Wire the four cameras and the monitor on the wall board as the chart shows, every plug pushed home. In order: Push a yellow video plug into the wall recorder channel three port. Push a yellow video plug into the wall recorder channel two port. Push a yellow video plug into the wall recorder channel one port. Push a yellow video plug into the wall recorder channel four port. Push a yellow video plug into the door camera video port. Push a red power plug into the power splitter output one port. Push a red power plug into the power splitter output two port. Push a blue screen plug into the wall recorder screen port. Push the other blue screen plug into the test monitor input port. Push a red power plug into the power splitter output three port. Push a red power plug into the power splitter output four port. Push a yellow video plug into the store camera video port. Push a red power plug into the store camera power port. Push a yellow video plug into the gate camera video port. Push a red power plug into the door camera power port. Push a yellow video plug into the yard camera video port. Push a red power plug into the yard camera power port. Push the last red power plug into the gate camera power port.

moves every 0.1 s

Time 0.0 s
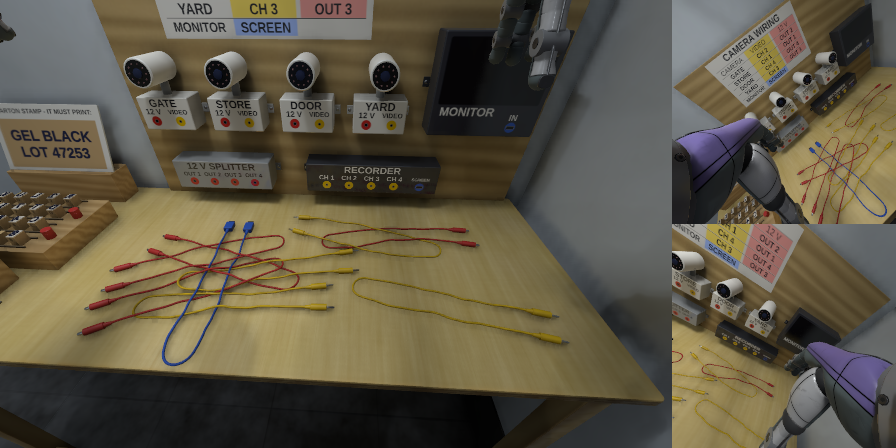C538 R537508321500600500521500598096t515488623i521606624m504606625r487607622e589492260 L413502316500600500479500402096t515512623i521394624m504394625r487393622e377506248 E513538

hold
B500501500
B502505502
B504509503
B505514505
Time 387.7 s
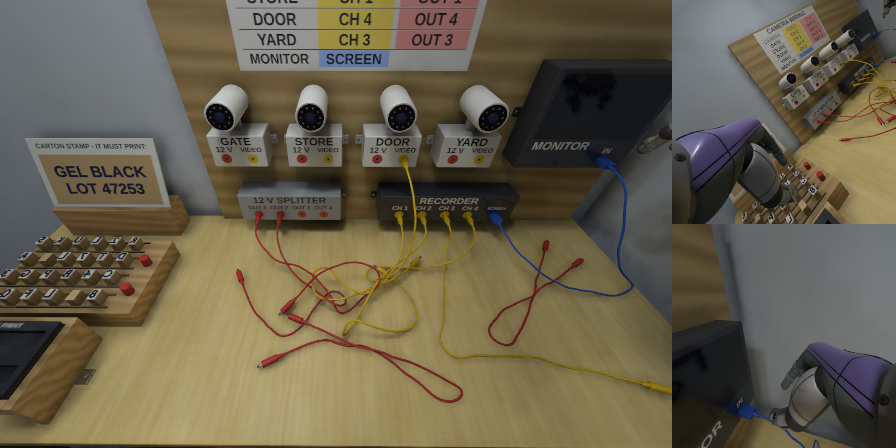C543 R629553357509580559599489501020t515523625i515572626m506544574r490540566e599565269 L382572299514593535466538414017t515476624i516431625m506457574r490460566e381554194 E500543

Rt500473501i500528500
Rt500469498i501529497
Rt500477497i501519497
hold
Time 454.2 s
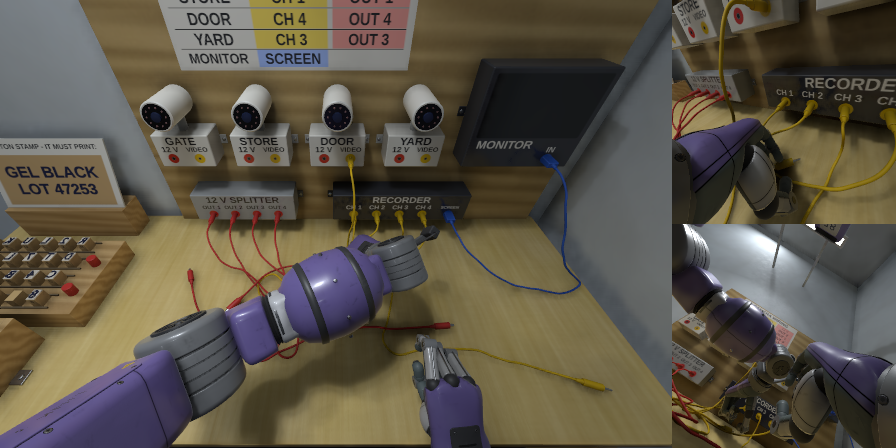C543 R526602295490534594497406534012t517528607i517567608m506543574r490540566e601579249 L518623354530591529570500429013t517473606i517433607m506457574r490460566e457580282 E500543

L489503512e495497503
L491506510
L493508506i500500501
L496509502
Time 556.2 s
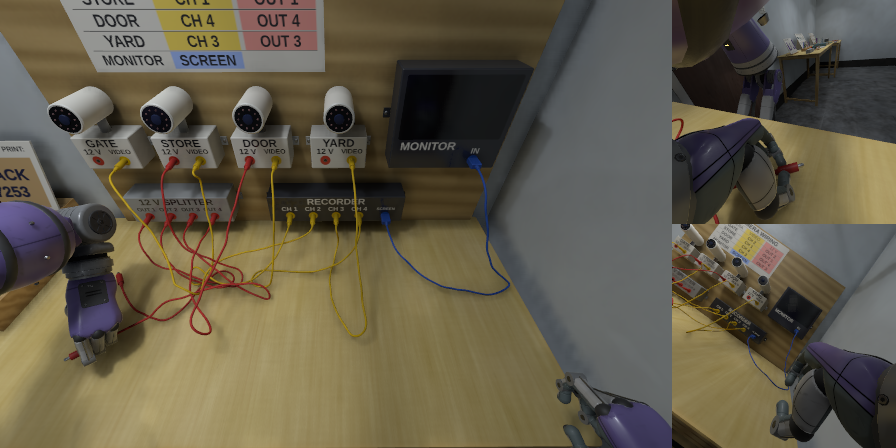C543 R572607278494582557492443582012t517528607i517567608m506543574r490540566e577562160 L389622301469591472432500574001t518466606i519444608m506455563r490457556e391547272 E500543

hold
hold
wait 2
L500501500
hold
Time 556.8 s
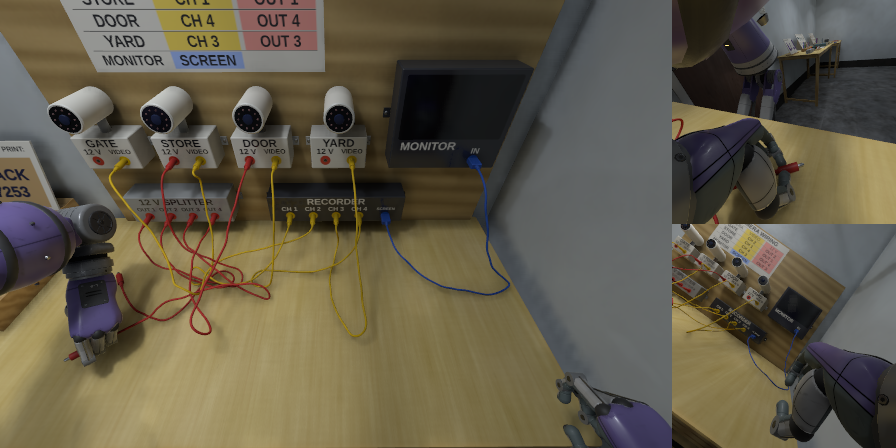C543 R572607278494582557492443582012t517528607i517567608m506543574r490540566e577562160 L389623301469591472432500574001t518466606i519444608m506455563r490457556e391547272 E500543

hold
hold
L496499491500499499500
L491498482500498499500
L487498476500497499500
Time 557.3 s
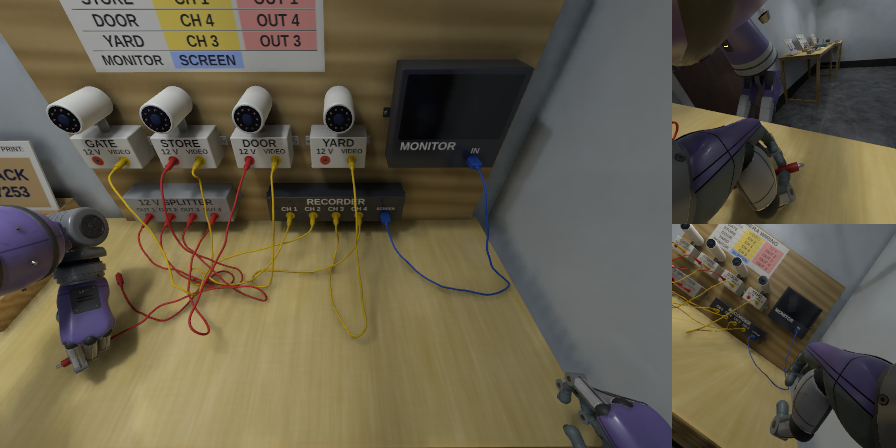C543 R572607278494582557492443582012t517528607i517567608m506543574r490540566e577562159 L388622298470591471432501573001t518466606i519444608m506455563r490457556e388546268 E500543

L487498475500497498500e483491479
L486498475500497498500
L486498475500497498500
L487498475500497498500
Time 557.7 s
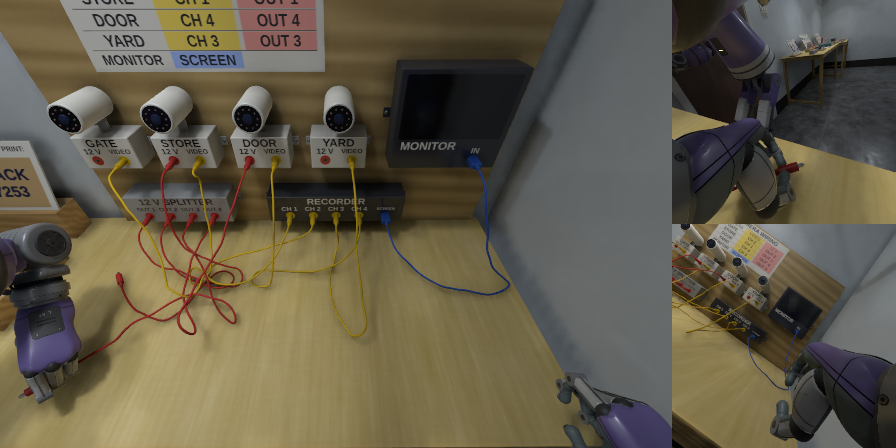C543 R572607278494582557492443582012t517528607i517567608m506543574r490540566e577562160 L382621286474592470428502570001t518466606i519444608m506455563r490457556e381543259 E500543

L487498475500497498500
L487498475500498498500
L486498475499498498500
L487498478499498498500
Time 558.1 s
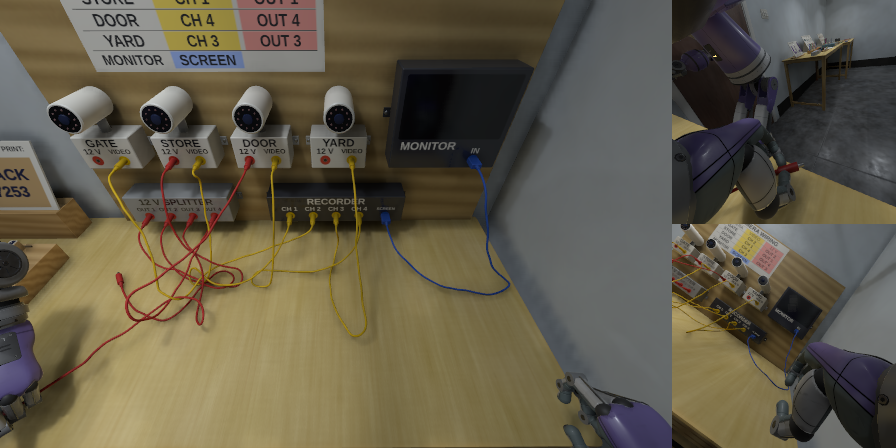C543 R572607278494582557492443582012t517528607i517567608m506543574r490540566e577562160 L377621276477593470426504567001t518466606i519444608m506455563r490457556e376540249 E500543

L490498482500498499500
L495499489
hold
hold
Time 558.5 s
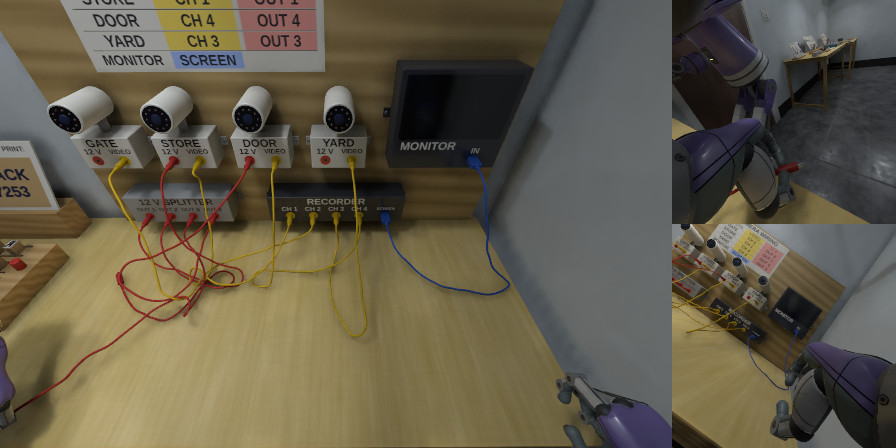C543 R572607278494582557492443582012t517528607i517567608m506543574r490540566e577562160 L374620270479593469425505566001t518466606i519444608m506455563r490457556e375539244 E500543

hold
hold
hold
hold
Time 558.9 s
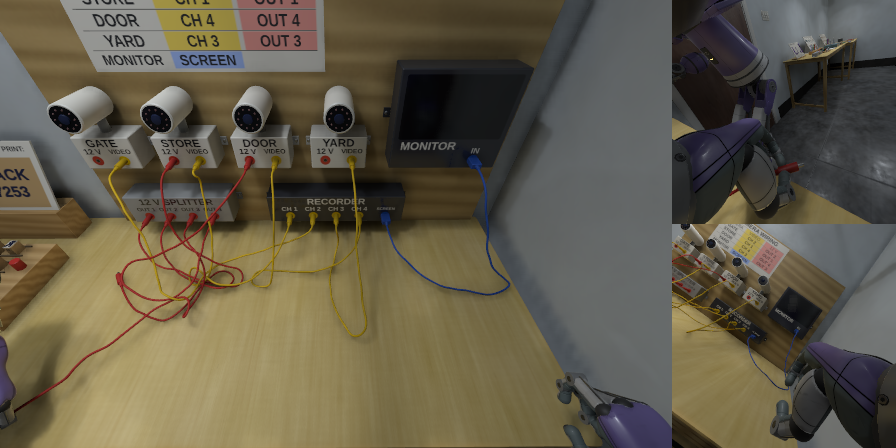C543 R572607278494582557492443582012t517528607i517567608m506543574r490540566e577562160 L374620270479593469425505566001t518466606i519444608m506455563r490457556e375539244 E500543

hold
hold
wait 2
L508499498500494498500
L519497494500487495500
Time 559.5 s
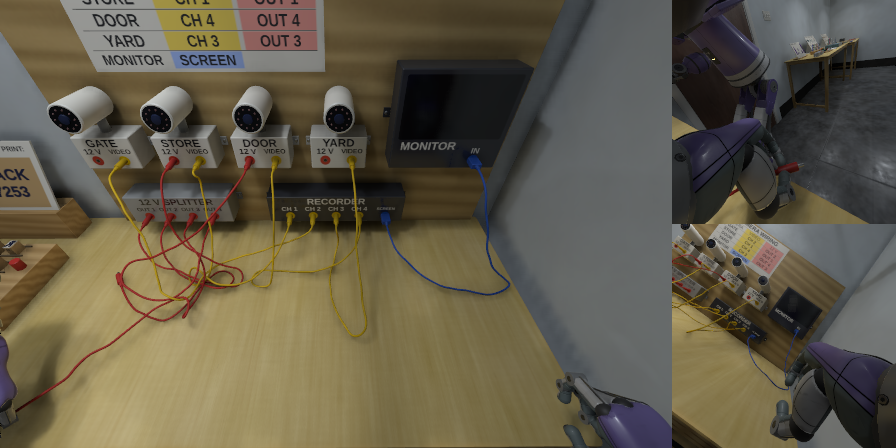C543 R572607278494582557492443582012t517528607i517567608m506543574r490540566e577562159 L375620270481593468423506563001t518466606i519444608m506455563r490457556e374539243 E500543

L529496490500481493500
L537495487500476491500t501495498
L542494486500473490500t501494497i501506496
L544494486500471489500t501493497i501507496
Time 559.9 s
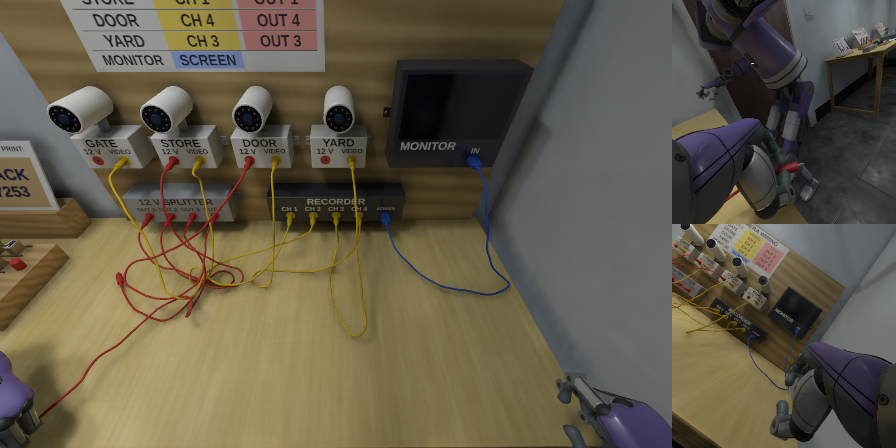C543 R572607278494582557492443582012t517528607i517567608m506543574r490540566e577562160 L391618265503594466408516535001t518466606i519444608m506455563r490457556e372537234 E500543

L546494486499470489500t501492496i501508495
L546494488499471489500t501491496i501509495
L547495493498471489500t502490495i502510494
L549496499497471490500
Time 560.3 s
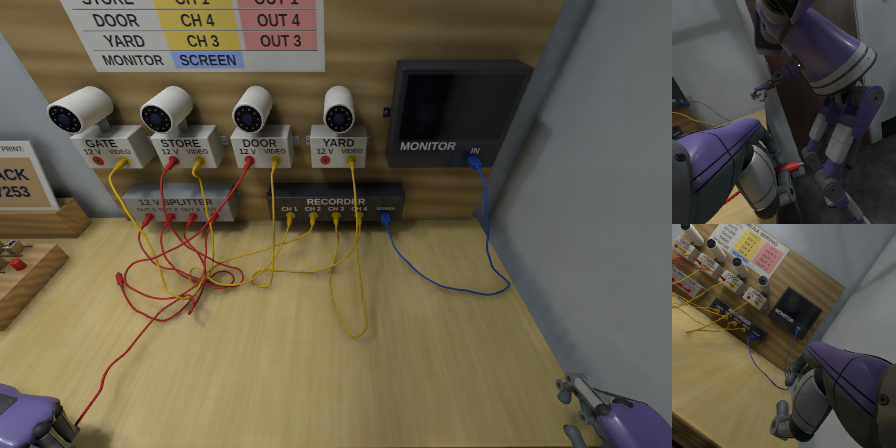C543 R572607278494582557492443582012t517528607i517567608m506543574r490540566e577562160 L413615260532590472405531492000t518465606i519444607m506455563r490457556e371532222 E500543

L548496506496472492500t501489495e500498486
Re498502499 L549497512494473492500t501489495e500501492
L547497519493475493500
L544498524492478494500
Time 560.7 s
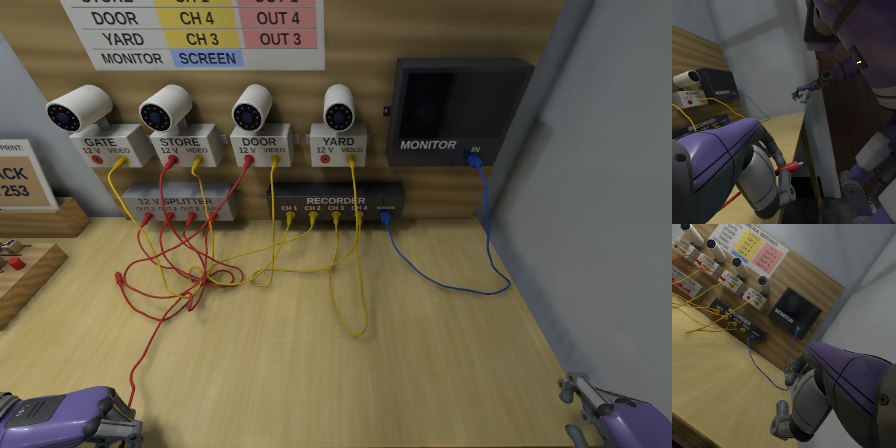C543 R572606278494582557492443582012t517528607i517567608m506543574r490540566e577562159 L434613266551584481420538454000t518465606i519444607m506455563r490457556e371531219 E500543

L542499528492481495500
L540499531491482496500
L537499532491483496500
L536498533490483496500
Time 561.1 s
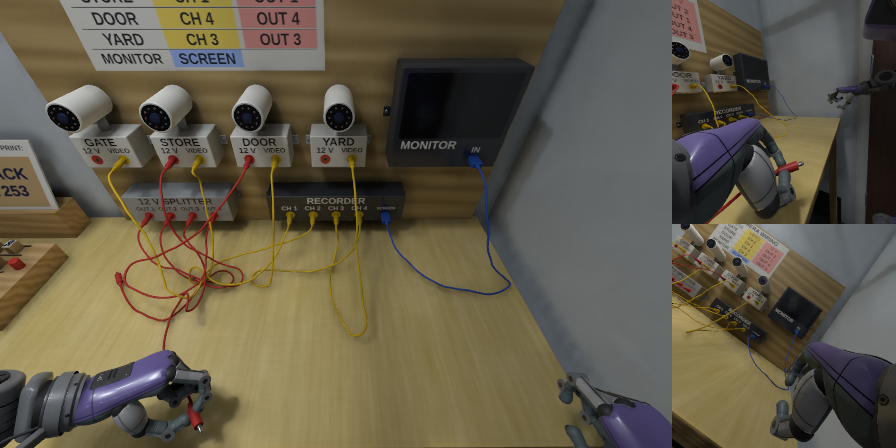C543 R572606277494582557492443582012t517528607i517567608m506543574r490540566e577562159 L452612279562577485438535429000t518465606i519444607m506455563r490457556e372537229 E500543

L533496535489483496500e506512530
L530495534488482496500
L525494529489483497500
L519494522490485497500
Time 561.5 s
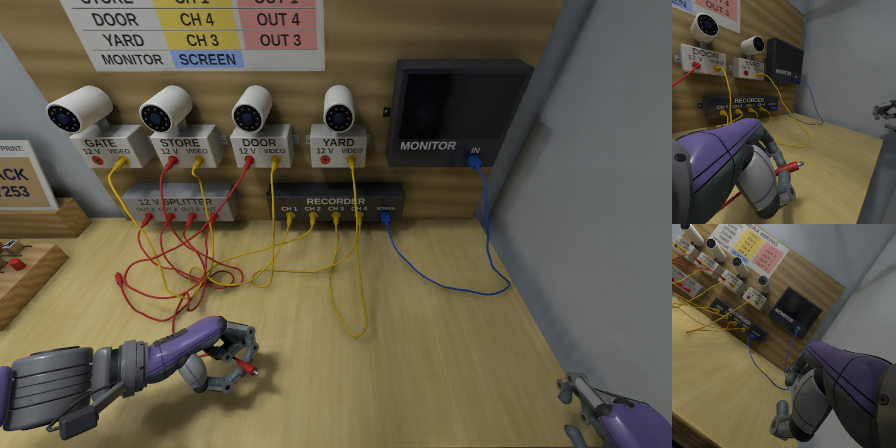C543 R572607277494582557492443582012t517528607i517567608m506543574r490540566e577562159 L465611293569571488461524411000t518465606i519444607m506455563r490457556e374543239 E500543

L515493521490486497500
L513492520489486497500
L512491521489485496500t501491496i502509496
L511490522488484496500e508527497
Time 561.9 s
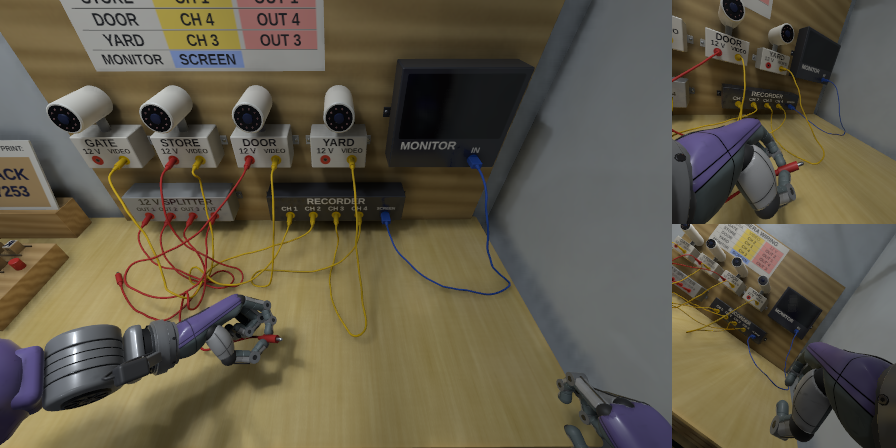C543 R572607278494582557492443582012t517528607i517567608m506543574r490540566e577562159 L472607302575565492482509402000t518465606i519444608m506455563r490457556e376552239 E500543

L510487526486482495500i502510495
L510484528483479495500t501489494i501511493
L510482529481477494500
L510482528482477494500
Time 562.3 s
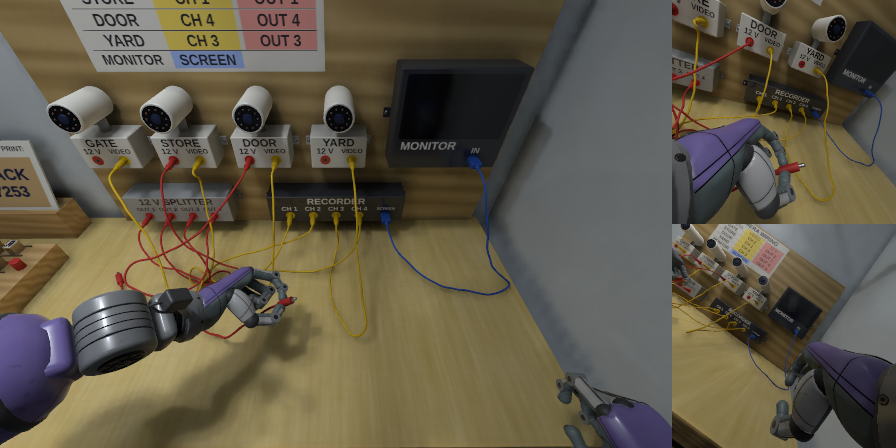C543 R572607278494582557492443582012t517528607i517567608m506543574r490540566e577562159 L476602312581559499507488401001t518465606i522445608m506455563r490457556e381563243 E500543

L511482529481476495500
L511483528481477495500
L511484527481478495500
L511483527481477495500
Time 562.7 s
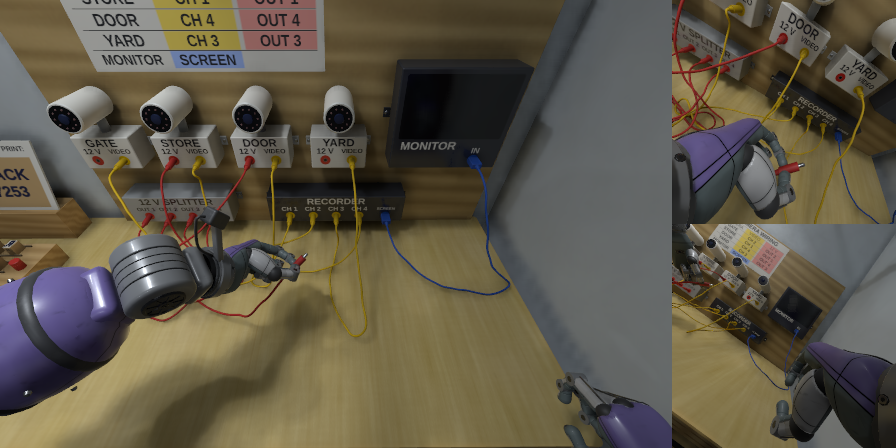C543 R572607278495582557492443582012t517528607i517567608m506543574r490540566e577562159 L481593327584552513540455420000t518465606i521445608m506455563r490457556e392572256 E500543

L510483526482478495500e530505537
L510484525483480495500e529500535
L508489517488486497500
L504495508494493499500
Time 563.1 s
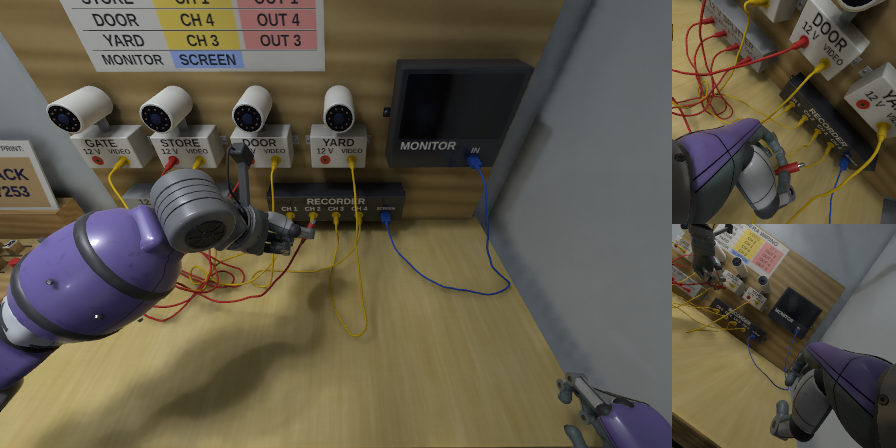C543 R572607278494582557492443582012t517528607i517567608m506543574r490540566e577562159 L485586337583551525555435447000t518465606i521445608m506455563r490457556e404573269 E500543

Lt502490495i500510494
L500500500500499500500t502493497i499507496
L500500500t502495498i499505497
hold
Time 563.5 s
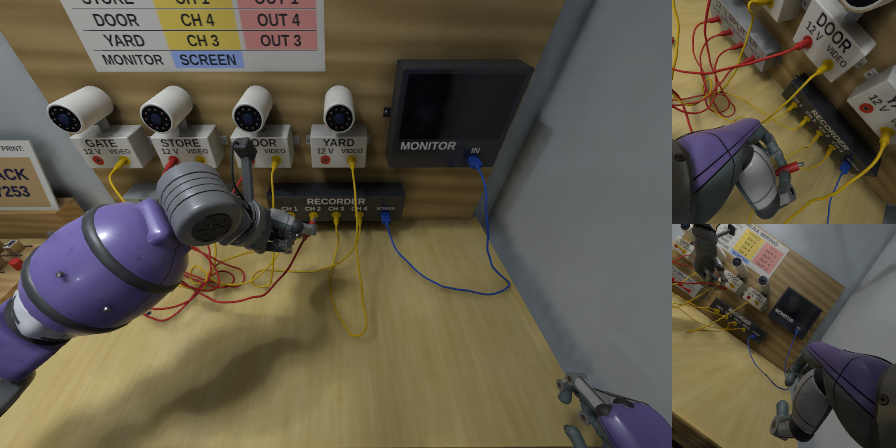C543 R572607278494582557492443582012t517528607i517567608m506543574r490540566e577562159 L486586338582551526556434450001t519466606i519445608m506455563r490457556e405573271 E500543

hold
hold
hold
hold
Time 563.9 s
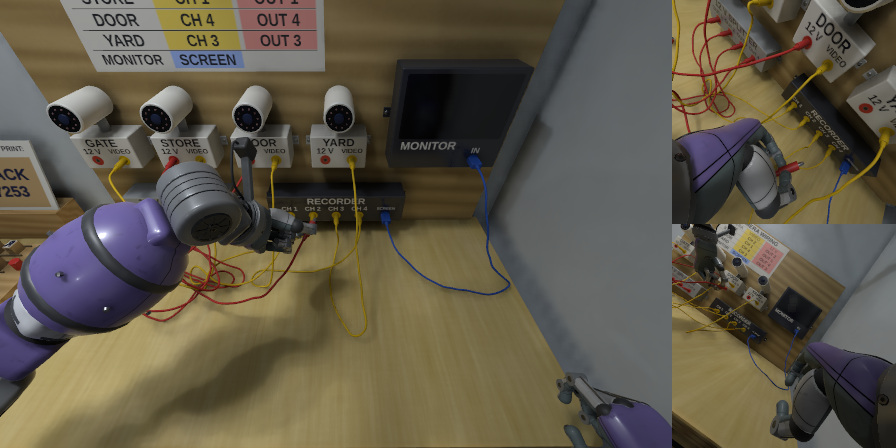C543 R572607278494582557492443582012t517528607i517567608m506543574r490540566e577562159 L485586338582551526556434450001t519466607i519444608m506455563r490457556e405573271 E500543

hold
hold
hold
hold
hold
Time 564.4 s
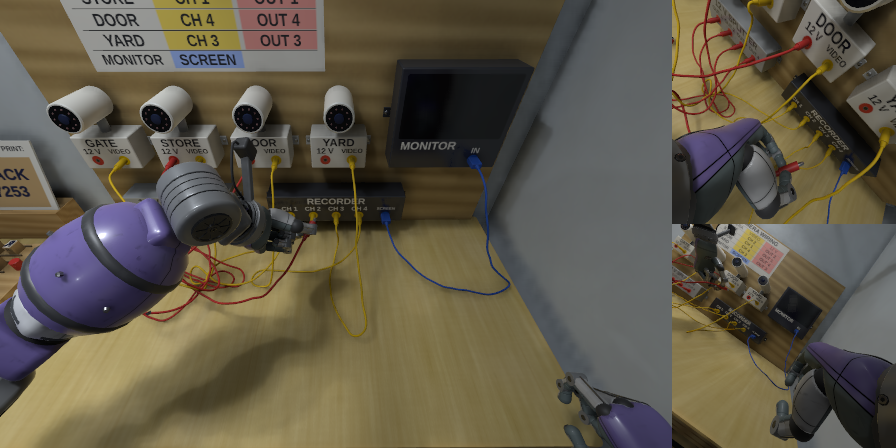C543 R572607278494582557492443582012t517528607i517567608m506543574r490540566e577562159 L485586338582551526556434450001t519466607i519444608m506455563r490457556e405573270 E500543

L505493512493492497500
L510485524486483495500
L514482528484480494500t500494497
L514482527484480494500t500493496i501506496
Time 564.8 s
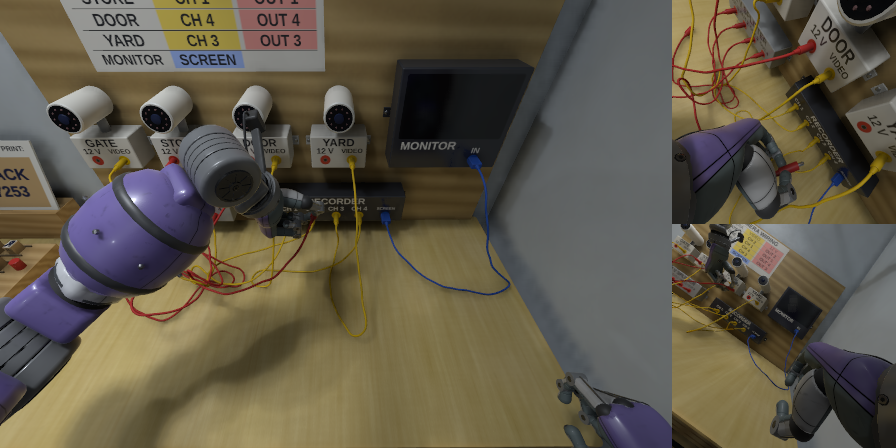C543 R572607278494582557492443582012t517528607i517567608m506543574r490540566e577562159 L489581346580550534559424473001t519466607i519444608m506455563r490457556e415571280 E500543

L511483526486482495500t500492496i501507496
L508486527490487497500t501491496i502508495
L505491527494492498500t501490495i502509494
L502495527497496499500t501489495i502510494e513484512
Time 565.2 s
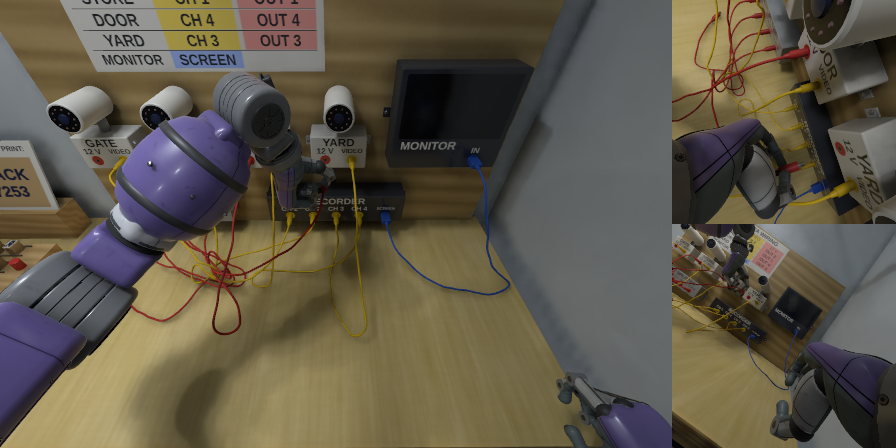C543 R572607278495582557492443582012t517528607i517567608m506543574r490540566e577562159 L492575358575552541558418498000t519465606i519444608m506455563r490457556e427564289 E500543

L500496525
L500497519t501490495
L500499511t501491496i501509495
L500500505t501495498i501506497
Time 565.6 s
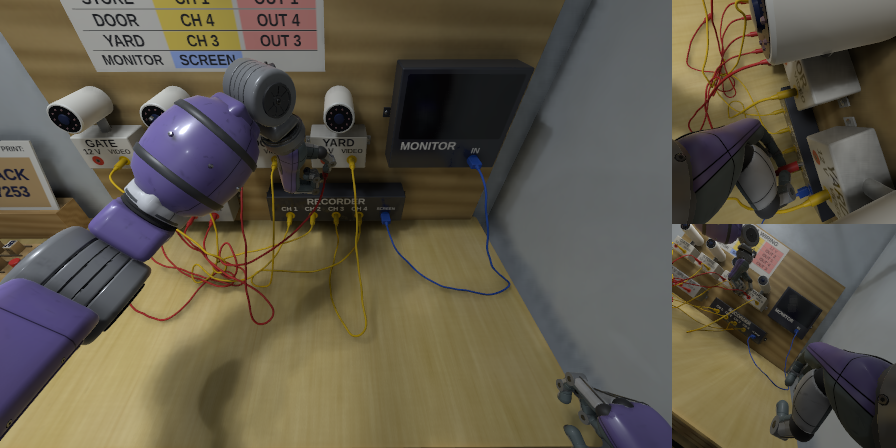C543 R572607278494582557492443582012t517528607i517567608m506543574r490540566e577562159 L492574367575552541558418499000t518465606i519444608m506455563r490457556e431560293 E500543

L500500502i501505497
hold
hold
hold
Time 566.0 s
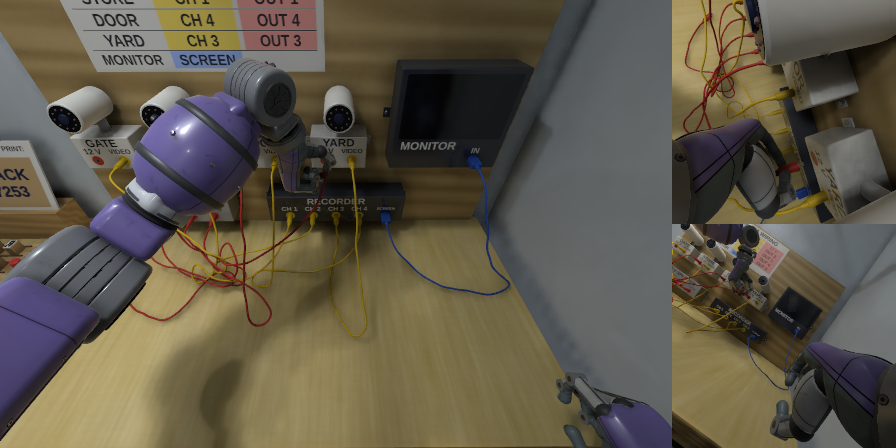C543 R572607278494582557492443582012t517528607i517567608m506543574r490540566e577562159 L492574367575552541558418499001t519465606i519444608m506455563r490457556e431559293 E500543

hold
hold
hold
hold
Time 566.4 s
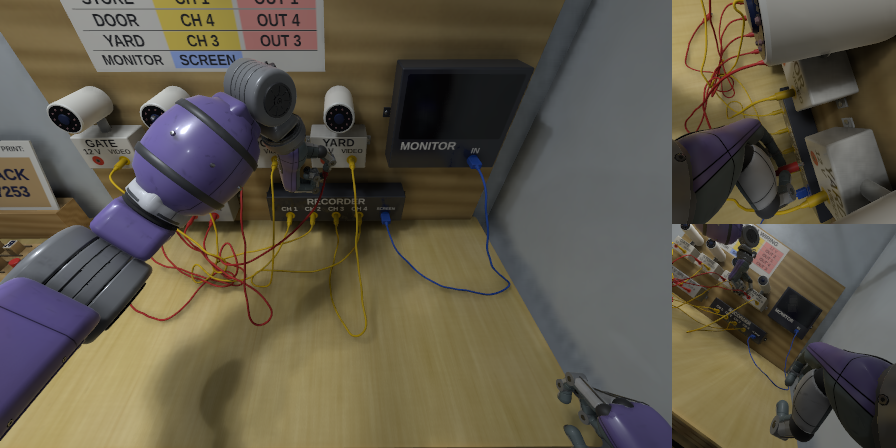C543 R572607278494582557492443582012t517528607i517567608m506543574r490540566e577562159 L492574367575552541558418499001t519465606i519444608m506455563r490457556e431559293 E500543

hold
L499499504i501506497
L498498509499499499500t500494497i501507496
L499498510
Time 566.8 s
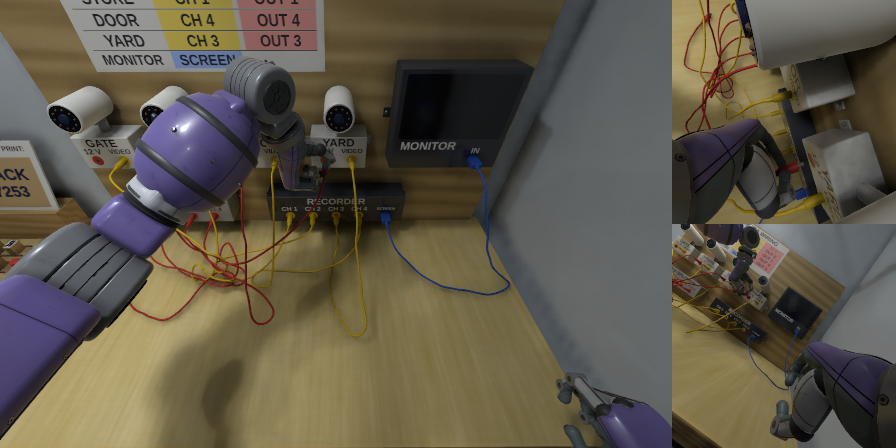C543 R572607278494582557492443582012t517528607i517567608m506543574r490540566e577562160 L492574369575552541557418499001t519465606i519444608m506455563r490457556e432558293 E500543

L500499508t501493497
L500499507
L500499506
L500499504
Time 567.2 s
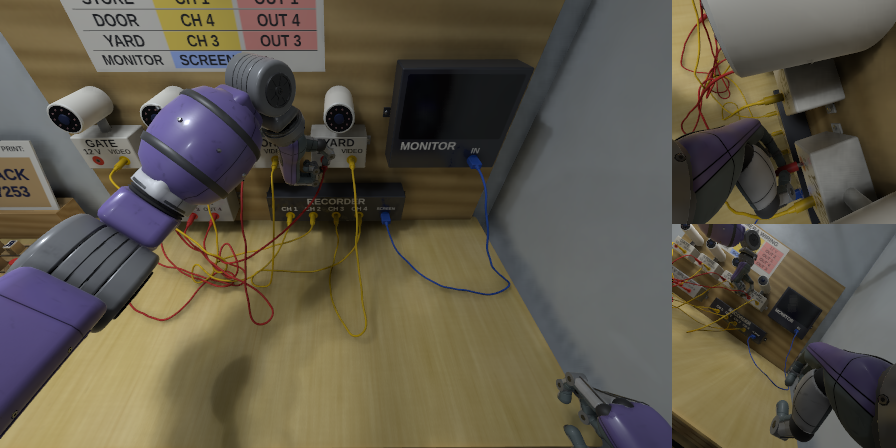C543 R572607278494582557492443582012t517528607i517567608m506543574r490540566e577562160 L492573372575552541557418500000t518465606i519444608m506455563r490457556e434557294 E500543

Lt501492496i502508495
Lt501491495i502510494
Lt502489495i503511493
Lt502488494i503513492
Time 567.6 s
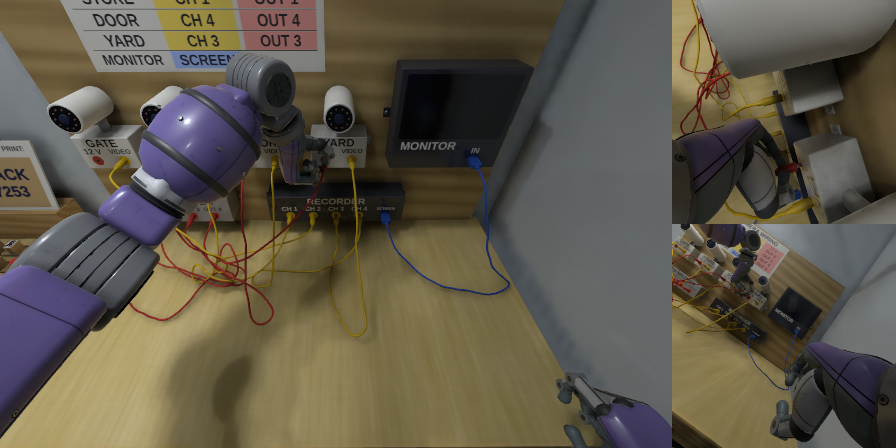C543 R572607278494582557492443582012t517528607i517567608m506543574r490540566e577562160 L492573373575552541557418500000t518465606i518444608m506455563r490457556e434557295 E500543

Lt503485492i504516490
L501500501t503483490i504517488
L501501502t503482490i504518488
L501500504
